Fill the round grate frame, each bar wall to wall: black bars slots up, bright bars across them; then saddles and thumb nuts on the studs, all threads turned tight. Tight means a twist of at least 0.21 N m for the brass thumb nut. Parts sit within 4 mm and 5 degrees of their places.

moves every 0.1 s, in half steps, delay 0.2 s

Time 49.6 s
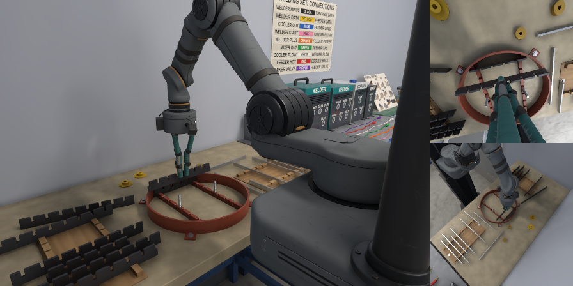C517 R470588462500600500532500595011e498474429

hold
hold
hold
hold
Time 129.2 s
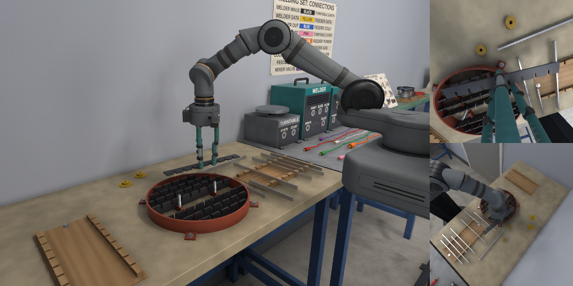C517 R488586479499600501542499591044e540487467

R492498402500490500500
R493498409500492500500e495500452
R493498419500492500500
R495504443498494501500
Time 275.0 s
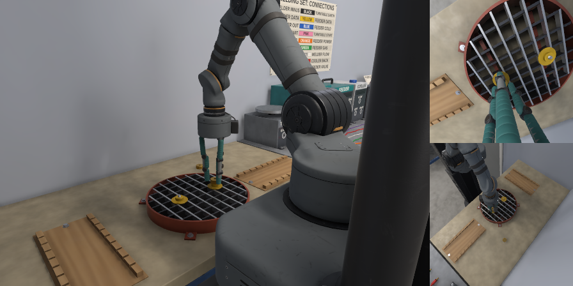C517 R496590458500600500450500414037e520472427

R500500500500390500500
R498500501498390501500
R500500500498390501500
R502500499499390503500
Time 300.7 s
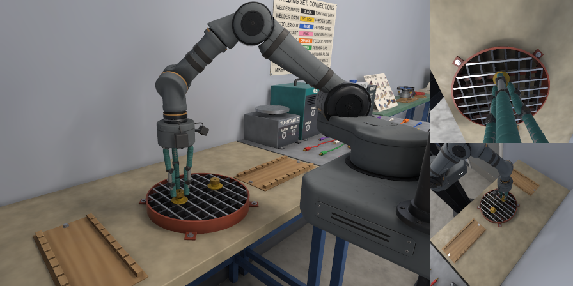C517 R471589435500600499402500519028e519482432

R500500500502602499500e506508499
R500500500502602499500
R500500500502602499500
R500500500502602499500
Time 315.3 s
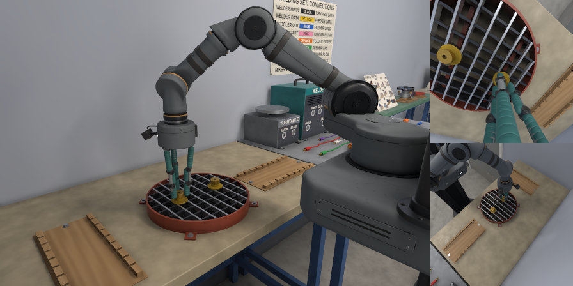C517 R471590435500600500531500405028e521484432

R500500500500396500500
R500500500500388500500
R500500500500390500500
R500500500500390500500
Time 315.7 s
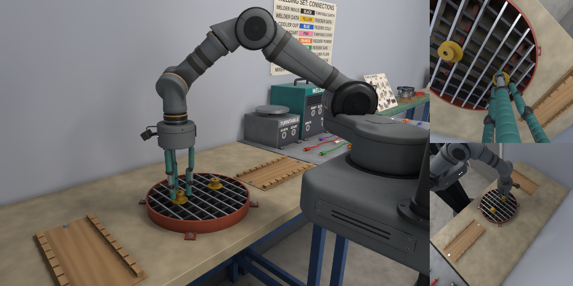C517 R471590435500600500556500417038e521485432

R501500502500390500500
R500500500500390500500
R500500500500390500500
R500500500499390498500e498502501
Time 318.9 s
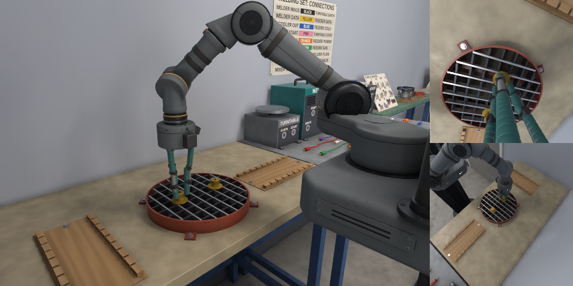C517 R471590435500600500400500490028e518482431

R500500500500610500500e505506502
R500500500500610500500
R500500500502612499500
R500500500502612499500
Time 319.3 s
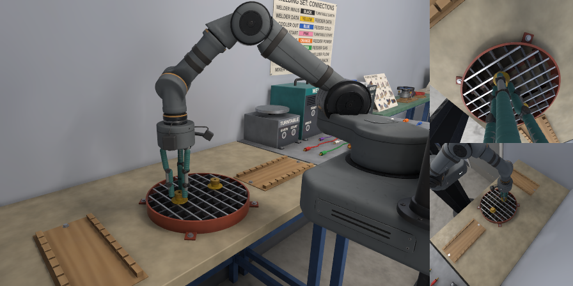C517 R471590435500600500427500569028e519482432

R500500500500610500500
R500500500500610500500
R500500500500612500500e505506502
R500500500502612499500
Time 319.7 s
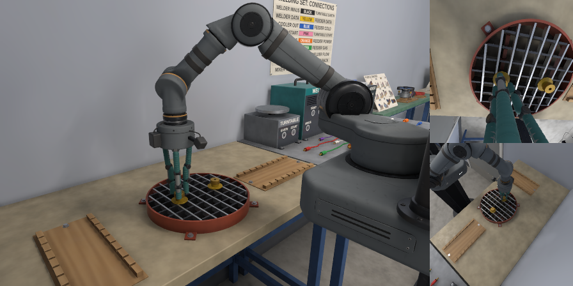C517 R471590435500600500504500600028e519483432

R500500500502612499500
R500500500500610500500
R500500500500610500500
R500500500500612500500
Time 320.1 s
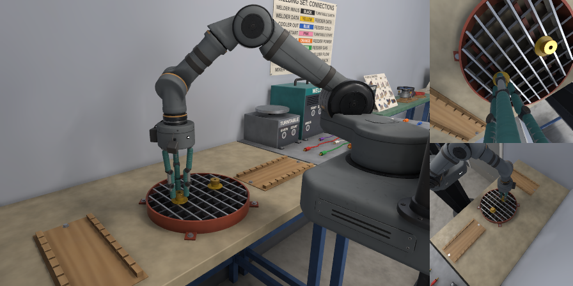C517 R471590435500600500578500562028e519483432

R500500500502612499500e506508499
R500500500502610499500
R500500500500612500500
R500500500500612500500
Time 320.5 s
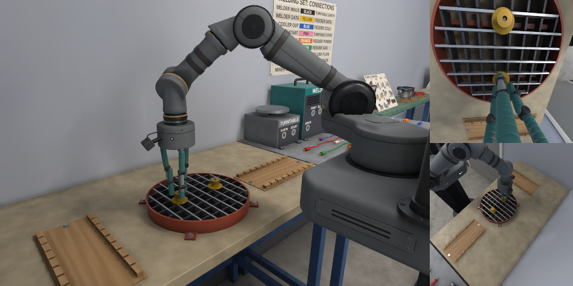C517 R471591435500600500598500482028e520484432

R500500500502610499500
R500500500502610499500
R500500500502596499510
R500500500502518499500
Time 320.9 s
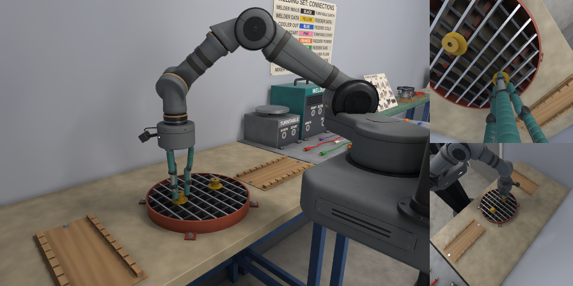C517 R471591435500600499551500414028e521485432

R500500500500434500500
R500500500500396500500
R501500502500390500500
R500500500500390500500
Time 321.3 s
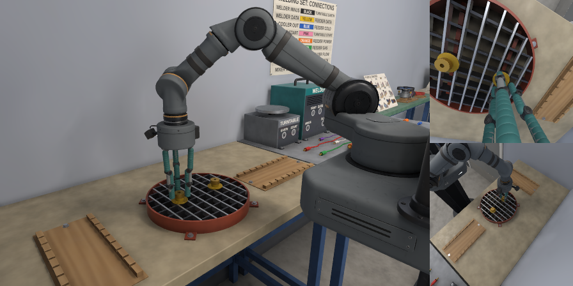C517 R471591435500600500537500407038e521485432

R500500500500390500500e500502500
R500500500500392500500
R500500500500392500500
R500500500500392500500
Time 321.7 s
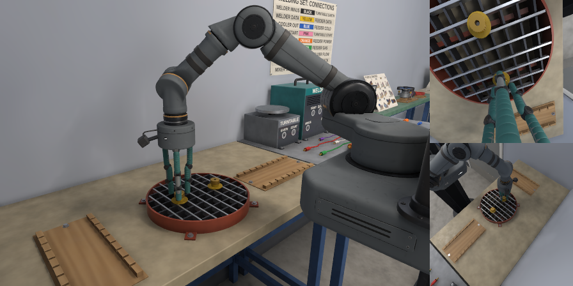C517 R471591435500600500594500467038e520484432

R500500500500390500500
R500500500500390500500
R500500500499392498500
R500500500499392498500
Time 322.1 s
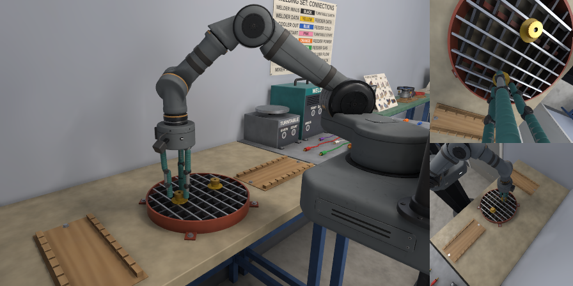C517 R471591435500600500588500548038e520483432

R500500500500392500500e500504500
R500500500500390500500
R500500500500390500500
R500500500500392500500
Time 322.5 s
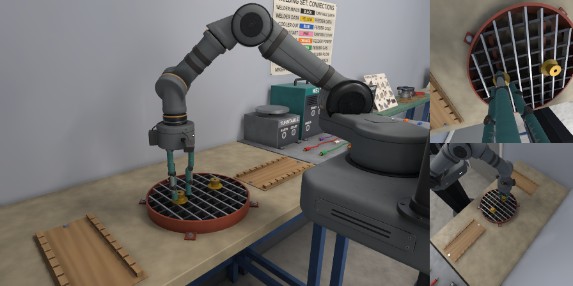C517 R471591435500600500523500597038e519483432

R500500500500392500500
R500500500500390500500
R500500500499390498500
R500500500499392498500
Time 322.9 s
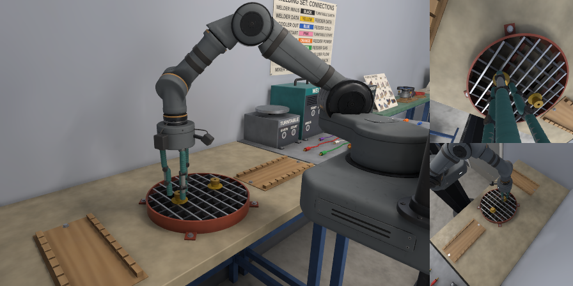C517 R471591435500600500443500582038e519482431

R500500500500392500500
R500500500500392500500e502502499
R500500500500392500500
R500500500500390500500
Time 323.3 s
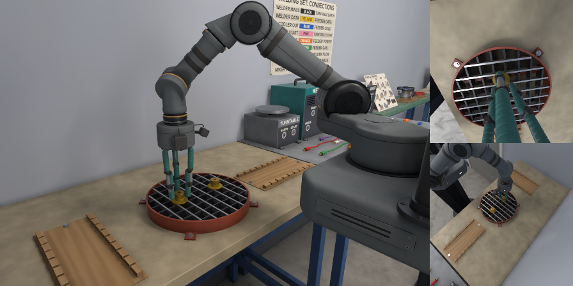C517 R471591435500600500401500512038e518481431

R500500500500398500462
R500500500500432500500
R500500500500470500500
R500500500500492500500
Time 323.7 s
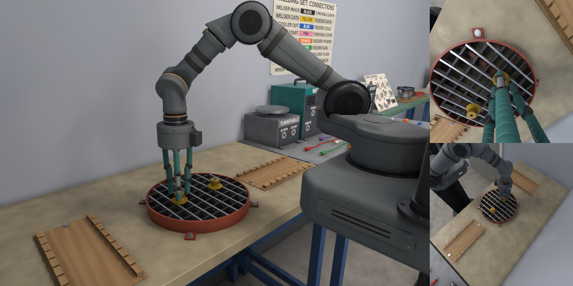C517 R471591435500600500423500436036e518481431

R500500500500498500500
hold
hold
R500500500500546500500
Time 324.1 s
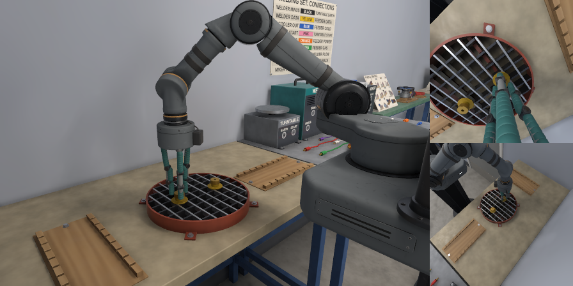C517 R471591435500600500433500426029e518481431

R500500500500590500500
R500500500500602500500e503504501
R500500500502604499500
R500500500502604499500
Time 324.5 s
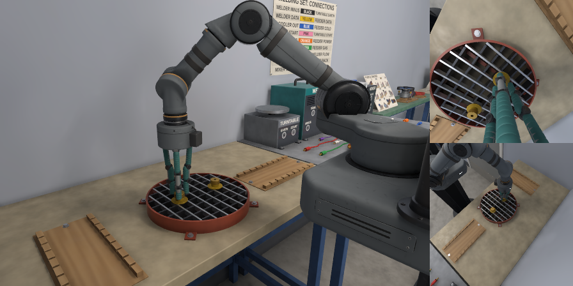C517 R471591435500600500412500452028e518481431

R500500500500604500500
R500500500500604500500
R500500500500604500500e505508502
R500500500500604500500
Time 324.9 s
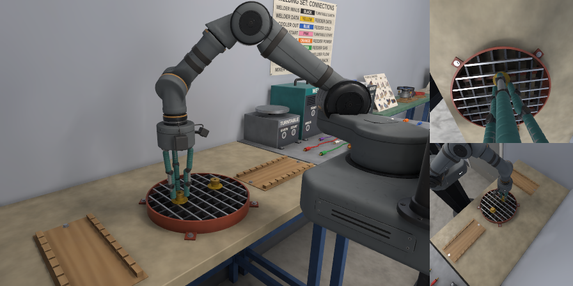C517 R471591435500600500405500530028e518482431

R500500500500604500500
R500500500500604500500
R500500500500606500500
R500500500502606499500
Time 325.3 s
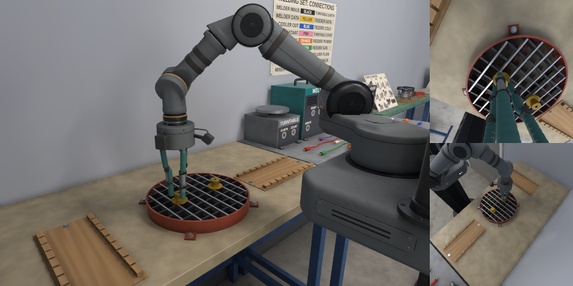C517 R471591435500600500455500589028e519483432

R500500500502604499500
R500500500500604500500
R500500500500600500500
R500500500500588500500e503504501
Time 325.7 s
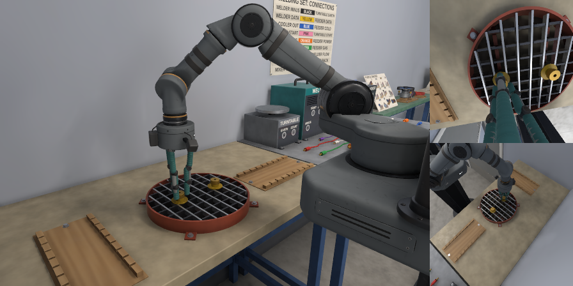C517 R471591435500600500534500594028e519483432

R500500500500574500500
R500500500500568500500
R500500500502566499500
R500500500502566499500
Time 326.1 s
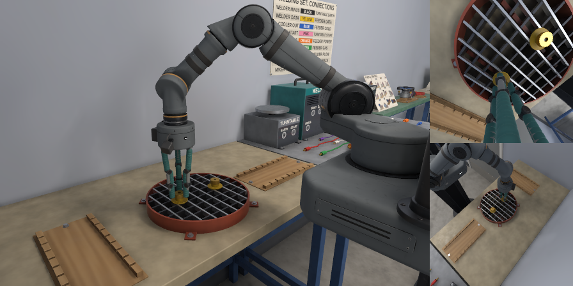C517 R471591435500600499585500552028e519483432

R500500500500566500500
R500500500500566500500e507506501
R500500500500564500500
R500500500500550500500
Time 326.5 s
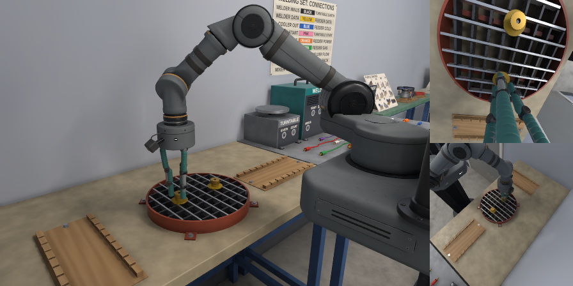C517 R471591435500600500600500505028e519483432

R500502500500534500500
R500500500500494500500
hold
hold
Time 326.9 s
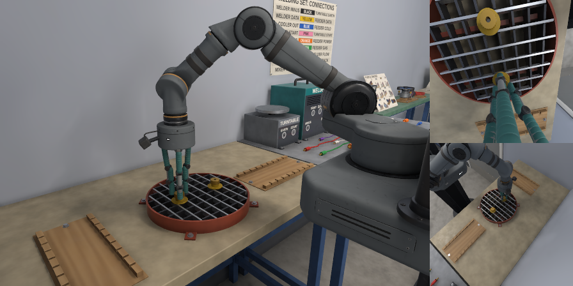C517 R471591435500600500595500469028e520484432

hold
hold
R500500500500516500500
R500500500500532500500
R500500500500526500500
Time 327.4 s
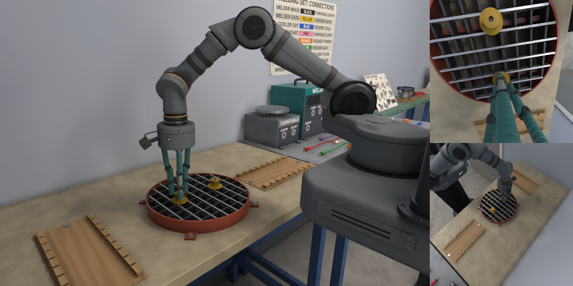C517 R471591435500600500597500475028e520484432

R500500500500512500500
hold
hold
R500500500500504500516
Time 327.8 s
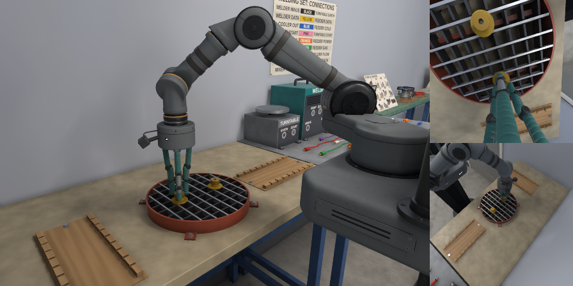C517 R471591435500600500592500462028e520484432

hold
hold
hold
hold
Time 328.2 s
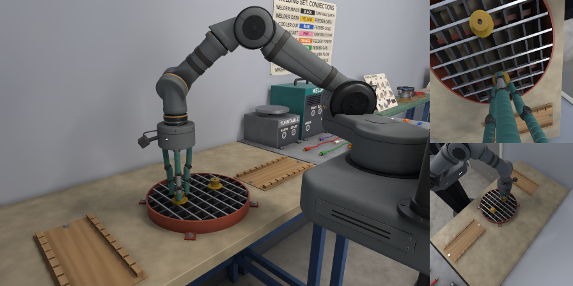C517 R471591435500600500592500460037e520484432

hold
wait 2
R500476500
R503448501500500500540
R513420505500500500540
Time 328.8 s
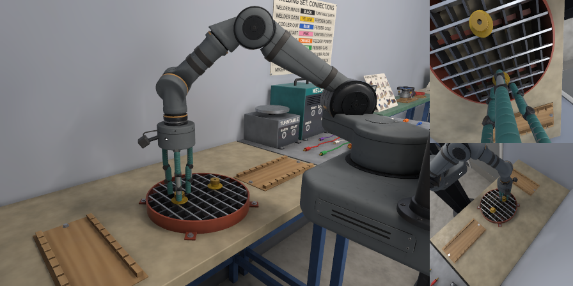C517 R471590435500600500592500460044e520484432

R526406508500500500540
R531404510500500500540
R532412512
R526434508
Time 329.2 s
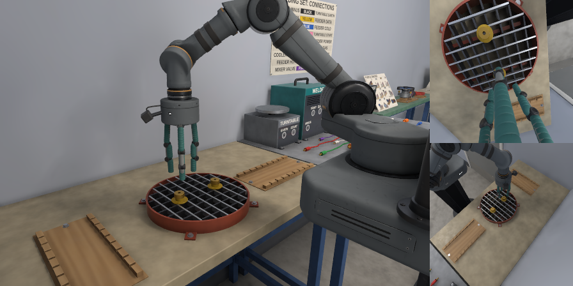C517 R475572436499600500592501460062e527475432

R518456505
R507478501
hold
hold
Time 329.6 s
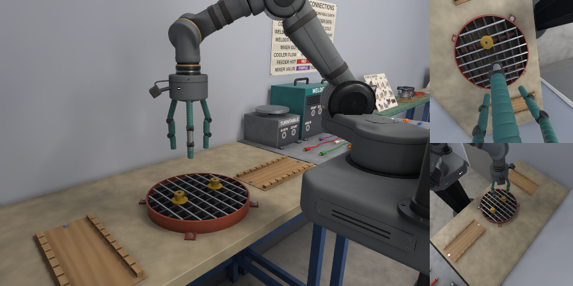C517 R480559438499600500592501460090e536468432

hold
hold
hold
hold
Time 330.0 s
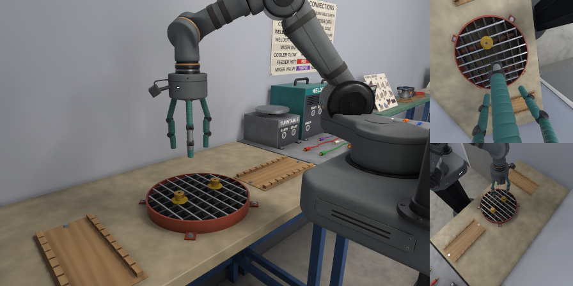C517 R480559438499600500592500460090e536467432

hold
hold
hold
hold
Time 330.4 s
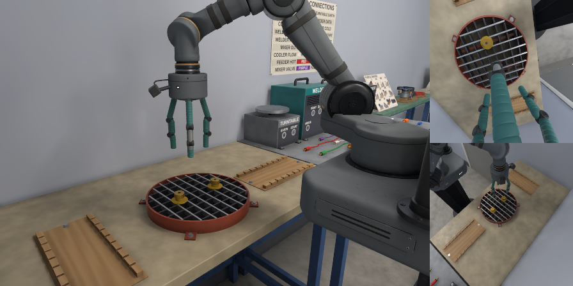C517 R480559438499600500592500460090e536467432

hold
hold
hold
hold
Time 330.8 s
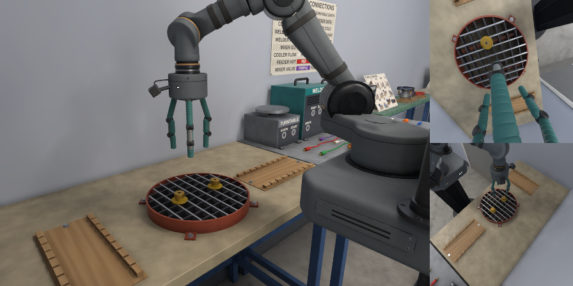C517 R480559438499600500592500460090e536467432

done
